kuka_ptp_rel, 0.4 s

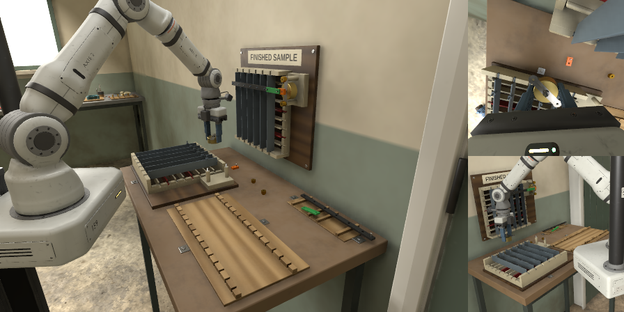R joints -50 38 94 0 48 3, 429 447 107, 1 1 -100, 73 -68 0, 47. Torso joints 518. Base. Camera 493 -622 423, 1 94 -34, 100 -2 -3

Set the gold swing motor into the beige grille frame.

PTP_REL {A1 4.13, A2 -3.98, A3 7.55, A4 0.26, A5 -3.51, A6 11.71}
GRIP(36.8)
